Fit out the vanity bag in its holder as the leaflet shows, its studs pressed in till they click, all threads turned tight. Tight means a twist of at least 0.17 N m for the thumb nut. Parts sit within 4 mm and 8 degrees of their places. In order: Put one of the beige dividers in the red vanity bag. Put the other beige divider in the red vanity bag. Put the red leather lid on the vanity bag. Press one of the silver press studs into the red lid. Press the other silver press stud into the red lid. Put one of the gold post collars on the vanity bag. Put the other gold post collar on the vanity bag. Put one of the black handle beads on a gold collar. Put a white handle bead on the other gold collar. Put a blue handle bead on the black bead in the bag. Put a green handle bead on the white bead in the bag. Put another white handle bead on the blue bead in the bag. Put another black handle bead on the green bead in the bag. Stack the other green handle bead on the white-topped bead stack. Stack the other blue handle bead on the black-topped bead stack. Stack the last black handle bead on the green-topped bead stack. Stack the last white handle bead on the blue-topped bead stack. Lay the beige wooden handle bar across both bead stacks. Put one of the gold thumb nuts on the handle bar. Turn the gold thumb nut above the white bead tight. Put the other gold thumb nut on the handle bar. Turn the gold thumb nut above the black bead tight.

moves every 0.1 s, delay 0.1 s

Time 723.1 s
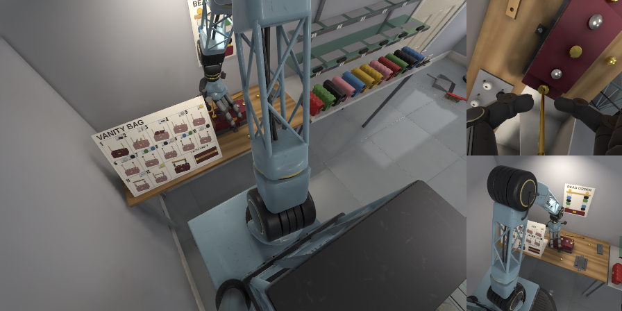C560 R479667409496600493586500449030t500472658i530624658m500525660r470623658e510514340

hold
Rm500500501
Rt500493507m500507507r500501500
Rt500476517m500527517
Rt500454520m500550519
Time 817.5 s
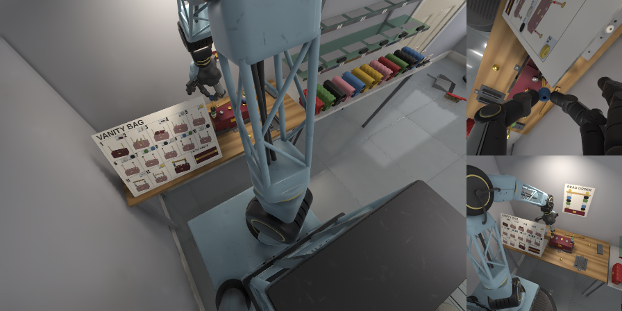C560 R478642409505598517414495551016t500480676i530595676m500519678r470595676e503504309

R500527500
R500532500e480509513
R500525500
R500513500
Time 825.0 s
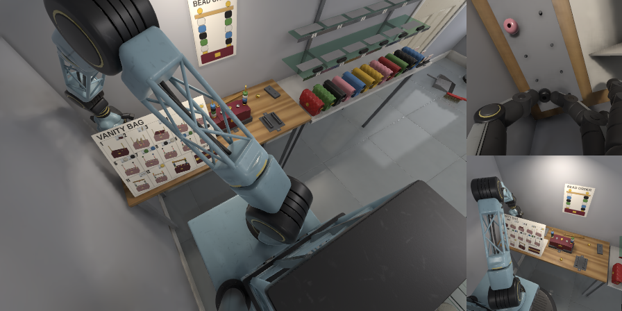C560 R376680385498600509505509401017t500479675i530605671m500519678r470606671e453538332

R538462523500518502500i500494503r500496502
R542464526500517502500i500495503r500494503
R546468528499513501500i500495502
R550471528499509501500
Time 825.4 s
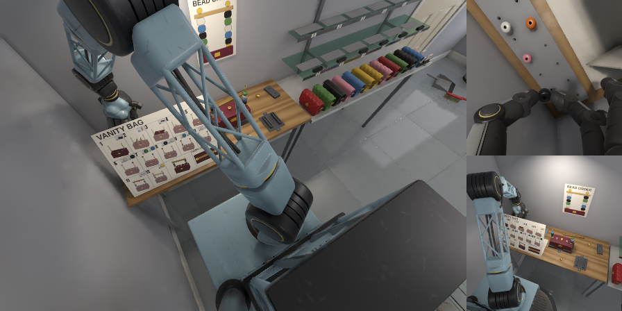C560 R393664394497599510480509403017t500479675i530597675m500519678r470600674e470525330

R551474528499508500500r500496501e531481500
R551476527499507500500e528484499
R551476527499506500500e528486500
R553476529498506499500e528488501
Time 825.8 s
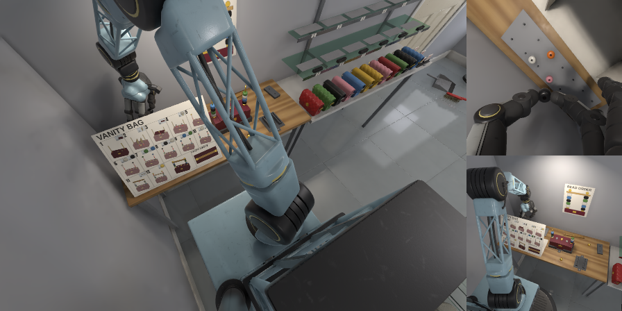C560 R411654404496600509470508405017t500479675i530595676m500519678r470595676e479519330

R553476528498506499500
R551477528498506499500
R551476529499506500500
R552476529499505499500
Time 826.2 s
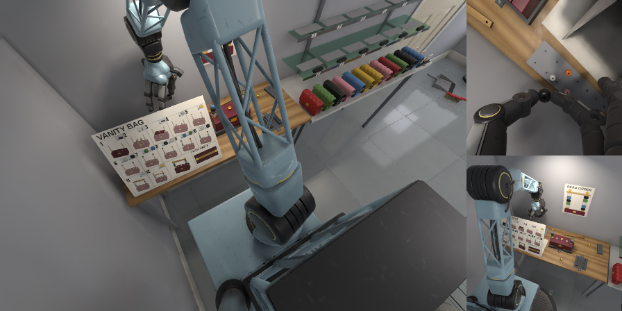C560 R436643417497600507461505408017t500479675i530595676m500519678r470595676e494513331

R552476528498505499500
R553477526498504499500
R555478523498503499500
R557480519e517495498
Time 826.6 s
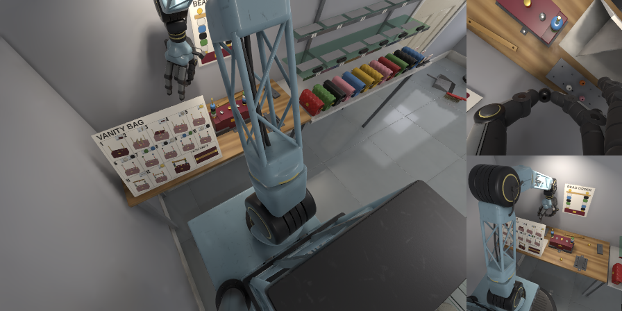C560 R458633429498600505455503411017t500479675i530595676m500519678r470595676e503511332

R559485512500500498500
R561491505
R563497500501498498500
R563501497502498498500
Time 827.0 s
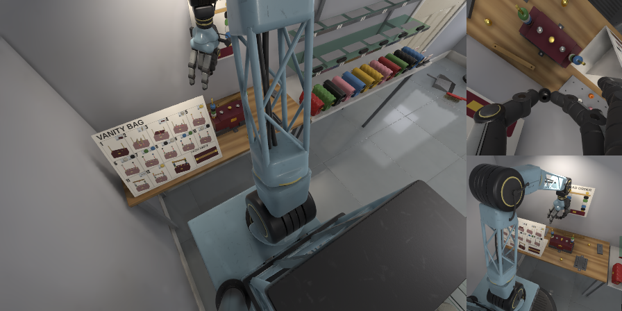C560 R483628433499600504455504411017t500479675i530595676m500519678r470595676e512508329

R561505494502497497500
R558507493502497497500
R547511494
R534515496501499499500
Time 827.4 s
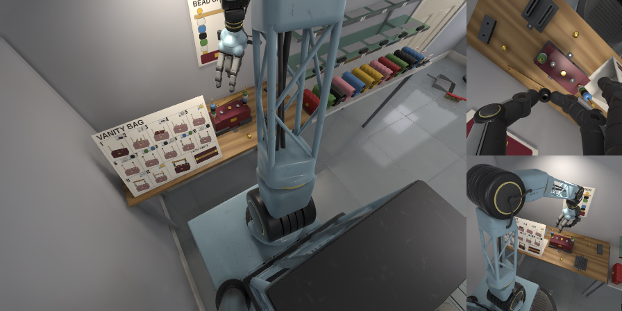C560 R508630431502600507459508409017t500479675i530595676m500519678r470595676e519506325

R519517498
R508517499
R502511500500500499500
hold
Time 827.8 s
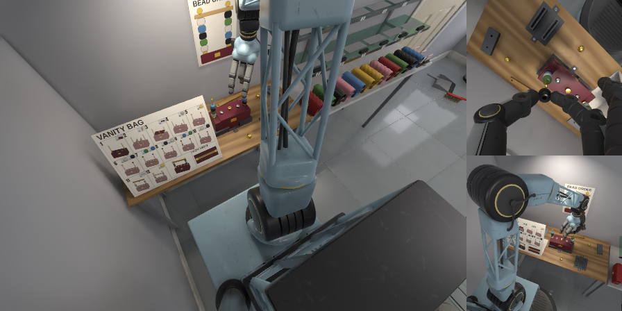C560 R516637430502600508460508409017t500479675i530595676m500519678r470595676e520507327

hold
hold
R499503499
R499507498500500499500
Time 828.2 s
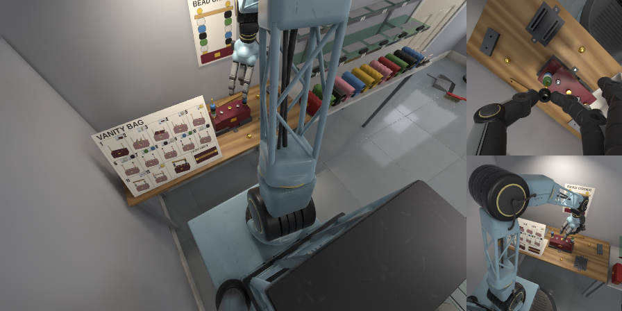C560 R516637430503600508460509409017t500479675i530595676m500519678r470595676e519507327

R500508499
R500507500
R500506500
R500506500
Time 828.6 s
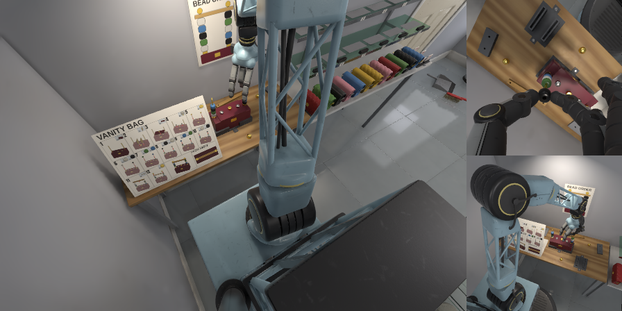C560 R516640430504600508460509409017t500479675i530595676m500519678r470595676e519507328

R500504500
hold
hold
R500509500
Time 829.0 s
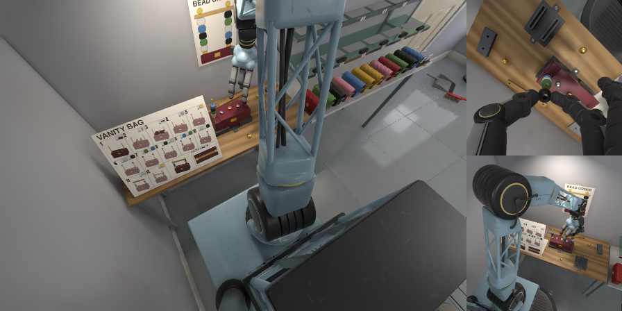C560 R516642430504600508460509409017t500479675i530595676m500519678r470595676e519507329

R500518500
R500520500
R500515500
R500508499
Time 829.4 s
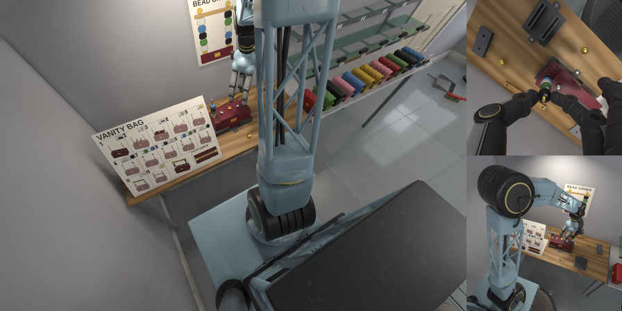C560 R516648430504600508460509409017t500479675i530595676m500519678r470595676e518509332

hold
hold
R500499500
Rt500510497m500483494
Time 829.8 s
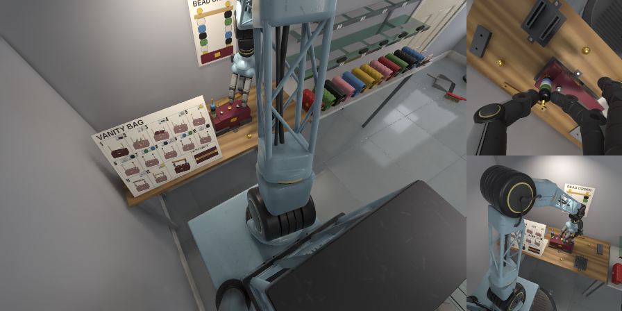C560 R516650430504600508460509409017t500479675i530595676m500519678r470595676e518509333

Rt500503499m500494498
R500499500t500499500m500501500
hold
R500498500t500499500
R500498500m500500499
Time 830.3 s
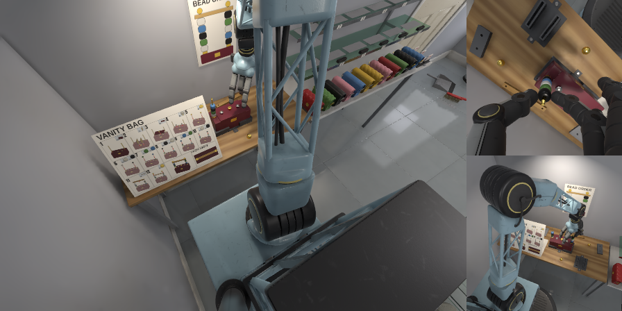C560 R516649430504600508460509409021t500477676i530595676m500521678r470595676e518509333

R500496500t500497500i500502499m500503500r500502499
R500492500t500493500i500511494m500507500r500511495
R498487500t500492500i500517491r500516491
R495485501500500501500t500495500i500517490m500504500r500520488e497497493
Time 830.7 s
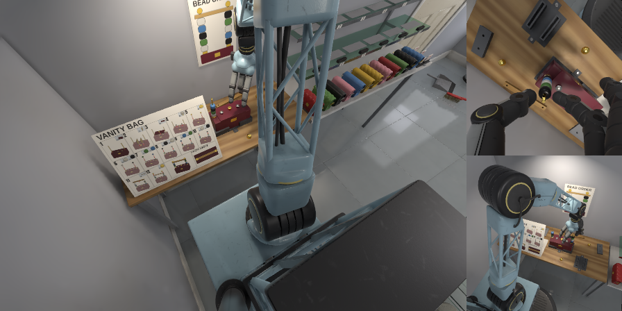C560 R515646430504600508460509409031t500472676i530604672m500527678r470604672e518508331

R489485504499501501500i500515490m500501500r500518488e495499496
R476485507498502502500i500514490r500514490
R463485511498502502500r500508493
R450487513498503503500i500506495r500504496
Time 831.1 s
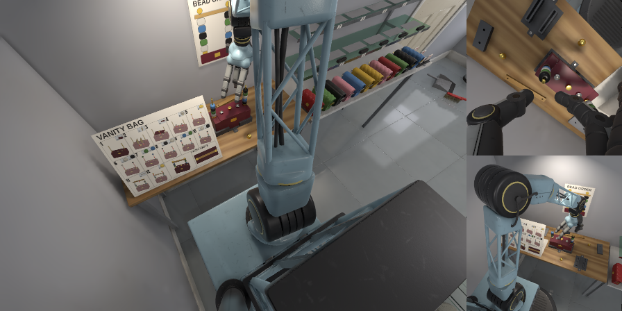C560 R506639433502600506458506409034t500470676i530622659m500528678r470622659e515509331

R442492514497503504500i500502498r500503498
R442499511497503504500i500502498
R446505506498502504500i500504496
R449513498500501504500
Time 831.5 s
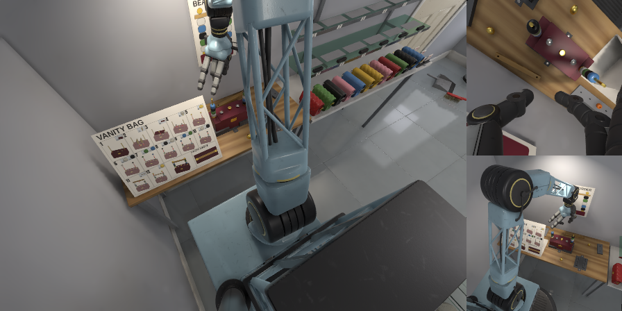C560 R485638437497600502454501411034t500470676i530622660m500528678r470625657e510512336

R450520490
R449527484501499503500i500504496e480506502
R449530479501498504500i500503497
R450532477502498504500
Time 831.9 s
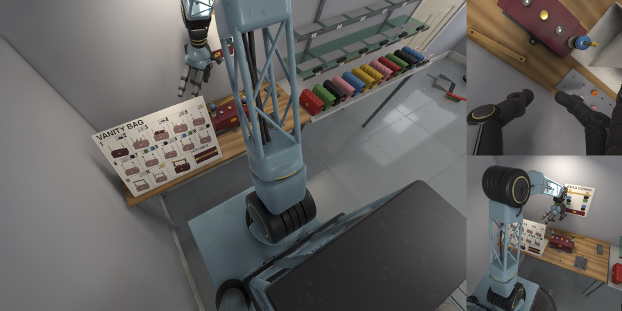C560 R461649431493600503455499411034t500470676i530622660m500528678r470625657e500516339

R451532476502498504500
R451533475502498504500
R451534476502498503500i500503497
R453534477502498503500e474512504
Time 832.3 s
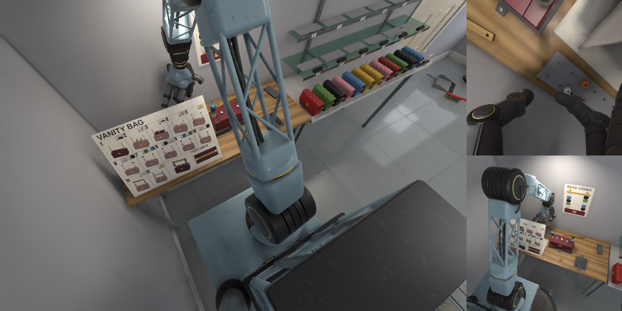C560 R440662421488599505457500410034t500470676i530621660m500528678r470625657e492519341

R453535477502497503500e472514505
R459535481501498503500i500503497e474516508
R467534486501499503500
R480530493501499502500
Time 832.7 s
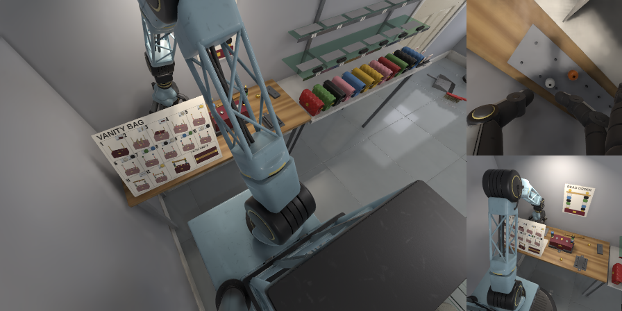C560 R422677413485599507459500409034t500470676i530619662m500528678r470625657e480526344

R491523497i500503497
R498512500
Ri500503497
Ri500503497
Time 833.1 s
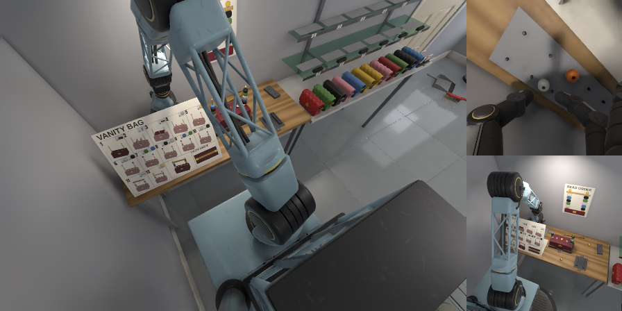C560 R420684412484599507460500408034t500470676i530617663m500528678r470625657e477529347

hold
hold
hold
R500508500i500506495
R500517501
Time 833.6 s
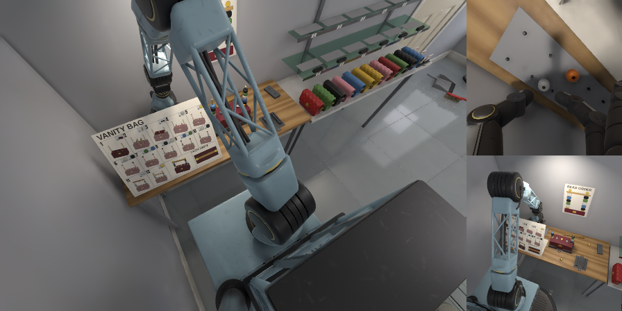C560 R420684413484598507460500408034t500470676i530615665m500528678r470625657e478529347

R500520501
R501516500i500505496
R501508500i500505496
Ri500505496
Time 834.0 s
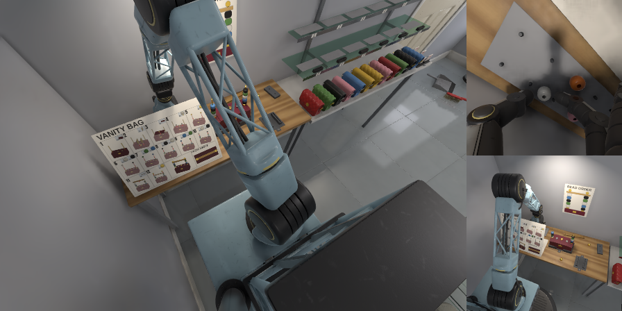C560 R420691413484598507460500408034t500470676i530620661m500528678r470625657e476533351

Ri500504496
Ri500503497
Rt500501500m500498500
Rt500505500m500495500
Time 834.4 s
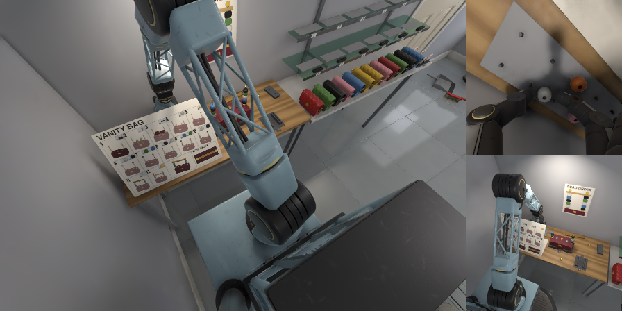C560 R420691413484598507460500408034t500470676i530624657m500527678r470625657e476533351

Rm500495500
Rt500505500m500495500
Rt500505500m500495500
Rt500505500m500495500
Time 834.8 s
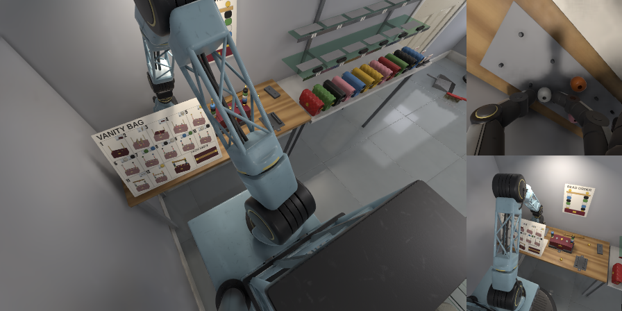C560 R420691413484598507460500408023t500476676i530625657m500522678r470625657e476533351

Rt500505500m500495500
Rt500502499m500496498
Rt500507497i500495504m500488495r500497503
Rt500512495i500493506m500480491r500493506
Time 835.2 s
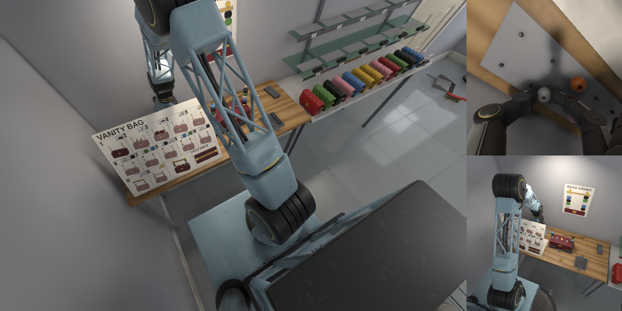C560 R420691413484598507460500408019t500477676i530624658m500520678r470624657e476533351

R500499500t500514494i500493506m500479491r500493506
R500493500t500513495i500492506r500492506
R500486500i500492506r500492506
R501483500499501500500i500492506m500479492r500492506
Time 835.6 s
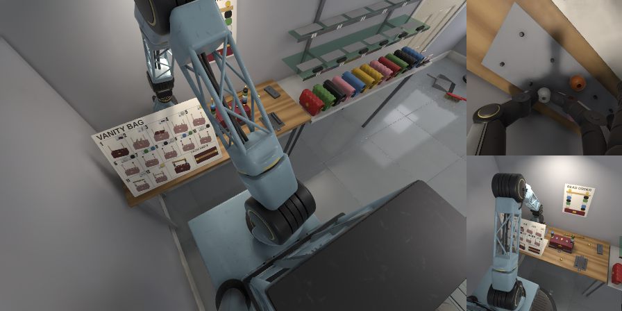C560 R420689413484598507460500408017t500479675i530614665m500519677r470615665e477532349

R503483500499503500500i500492505r500492505
R508478502499507499500i500492505r500492505e503488485
R514469504498511498500i500492505r500493505e504485480
R520461508497517497500i500492505r500492505e506484478
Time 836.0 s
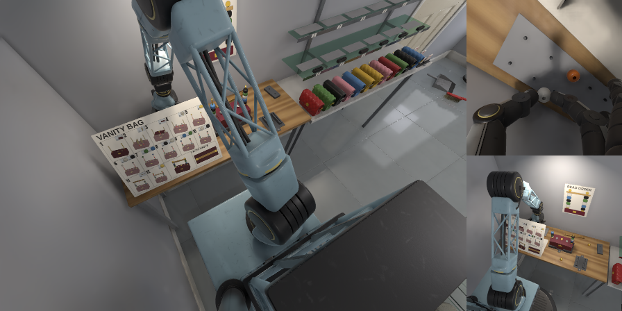C560 R423679414486599507452499413017t500479675i530605671m500519677r470606671e479527344

R526458512496523496500i500493504r500495503e507485479
R530457511496526496500i500496502r500501499e507485478
R533458507497527496500r500501499
R540460500499529496500i500498500r500499500
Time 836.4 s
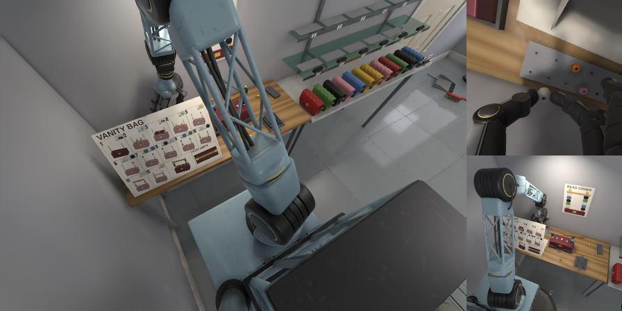C560 R433663417491599505427497431017t500479675i530599675m500519677r470603673e482521337

R545462494501531497500
R549462490502533498500i500497501r500497501
R550463489503533498500r500496502
R550465489504533499500
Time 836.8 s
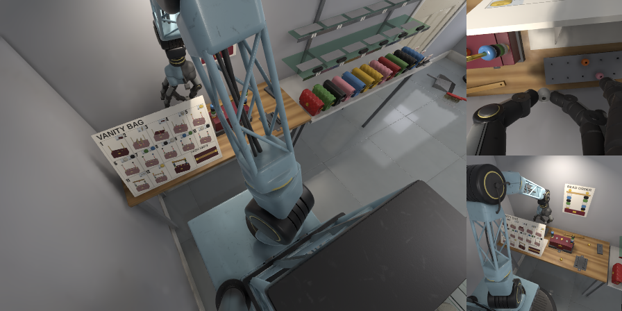C560 R453647415497600509404500471017t500479675i530596675m500519677r470600674e490512324

R548467488504531499500i500499501r500496502
R543473489503527499500
R536482492503523500500
R526493495502517500500
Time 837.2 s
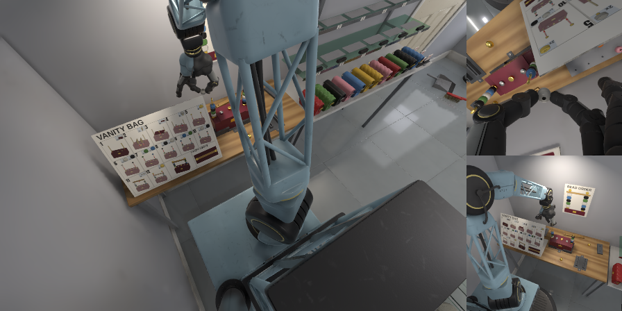C560 R471634410502599515401500512017t500479675i530595676m500519677r470596676e502504310

R518501496502511499500
R509509498501506499500
R504512499500503499500
R502509500
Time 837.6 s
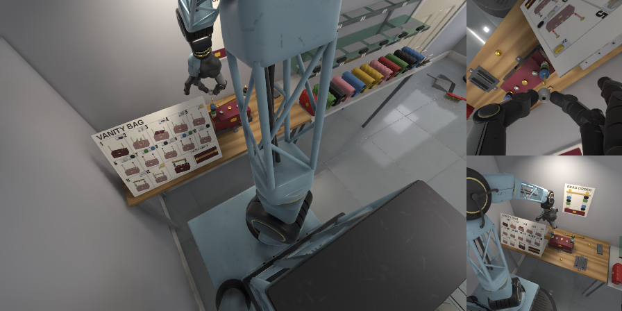C560 R478636409504599517404500527017t500479675i530595677m500519677r470595676e507503306

hold
hold
hold
R498504500
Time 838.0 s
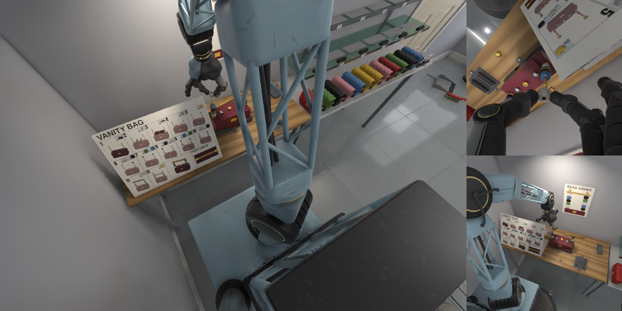C560 R478637409505599516404500528017t500479675i530595677m500519677r470595676e505503307

R498508500501500501500
R498509501
R500507500
R500506500
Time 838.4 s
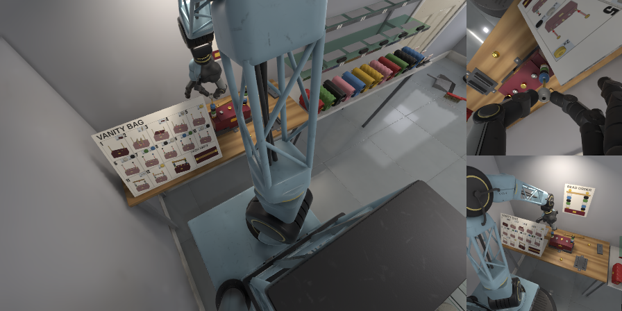C560 R478640409504598517404499528017t500479675i530595677m500519677r470595676e504504308

R499506500
hold
R500501500
hold
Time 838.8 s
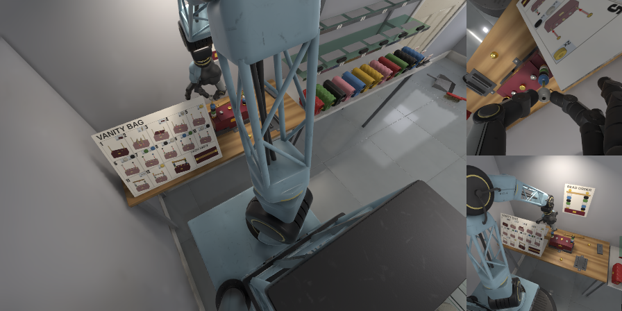C560 R478642409504598517404499528017t500479675i530595677m500519677r470595676e503504309

hold
R500509500e491503503
R500518500
R500520500
R501515500
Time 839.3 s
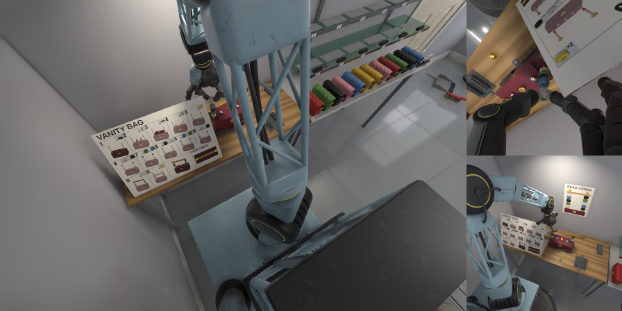C560 R478647409504598517404499528017t500479675i530595677m500518677r470595676e499506312

R501508500
hold
hold
hold
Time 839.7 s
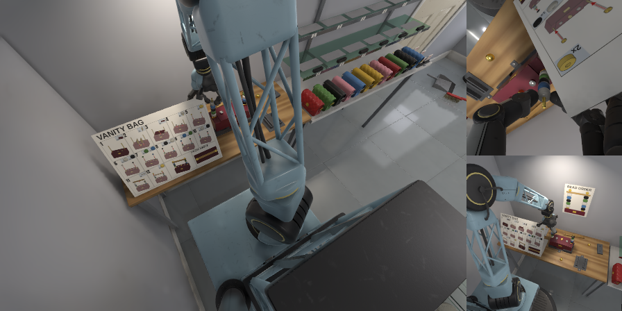C560 R478650409504598517404499528017t500479675i530595677m500519677r470595676e498506313

hold
Rt500510497m500484494r500499500
R500499500t500503499m500495498
Rt500499500m500501500r500501500
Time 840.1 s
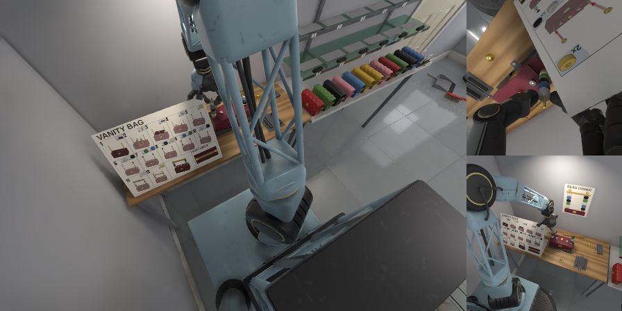C560 R478650409504598517404499528017t500478675i530595677m500519678r470595676e498506313

R500498500r500501500
R500498500t500499500
R500497500t500499500m500500499
R500494500t500497500m500502500
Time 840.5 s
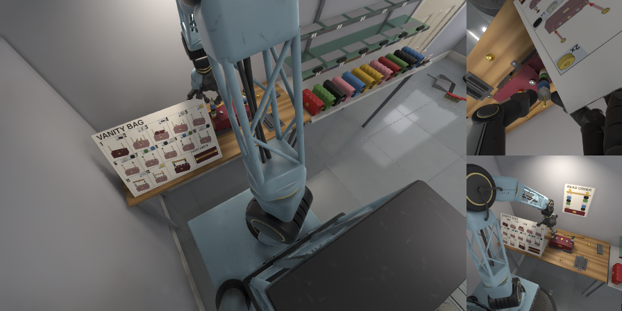C560 R478649409504598517404499528021t500477675i530595677m500521678r470596676e498506312

R500491500t500493500i500510495m500507500r500509495
R500493500t500493500i500517491r500516491
Rt500496500i500517490r500521487
R500500500i500514490r500516489
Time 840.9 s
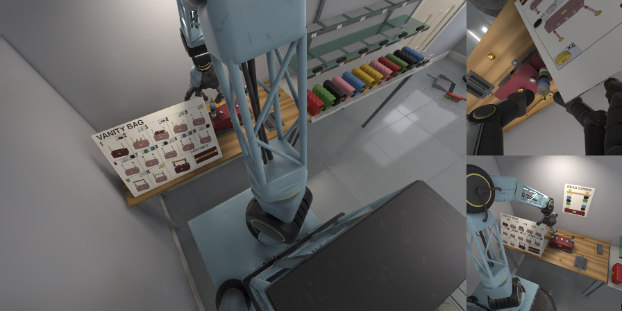C560 R477646409504598517404499528033t500471676i530607671m500526678r470606671e500505311

Ri500510492r500513490
Ri500512491r500509493
Ri500509493r500506495
Rt500499500
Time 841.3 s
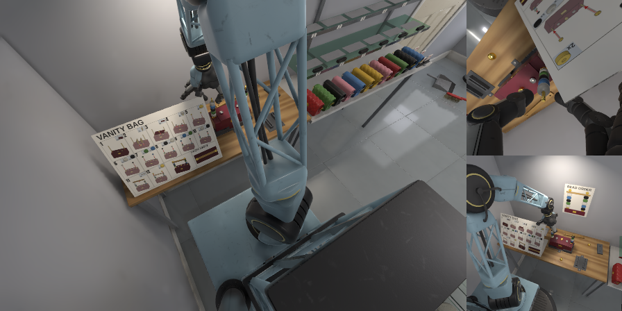C560 R478646409504598517404499528034t500470676i530623659m500528678r470623658e500505311

Rt500486504i500501499m500514503
Rt500456503i500497501m500543502r500498501
Rt500429492i500496502m500568494r500496502
Rt500426480i500496501m500565487
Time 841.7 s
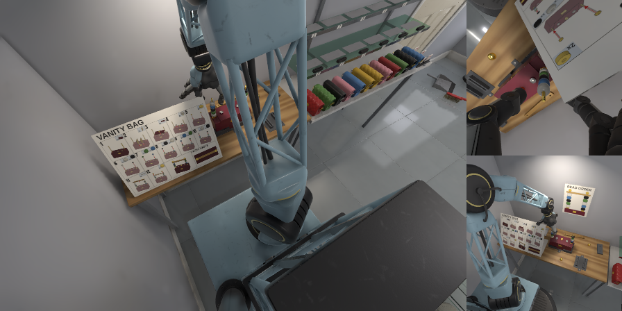C560 R478646409504598517404499528106t500436680i530621659m500565681r470621659e500505311

Rt500446478m500553479r500497501
Rt500469482i500499500m500530483r500499500
Rt500486490m500516490
hold
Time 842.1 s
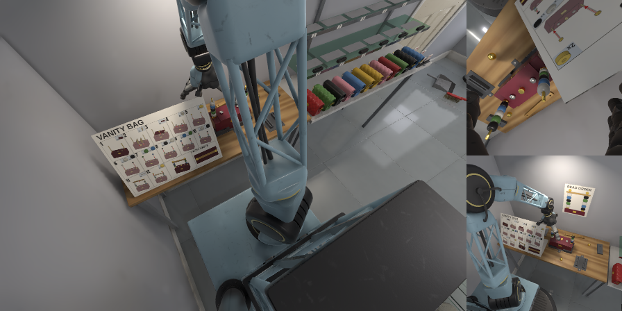C560 R478646409504598517404499528152t500385660i530618660m500615662r470619660e500505311

Rt500496497
Rt500497497
R500501505499497499500
R500502512498493498500t500500499
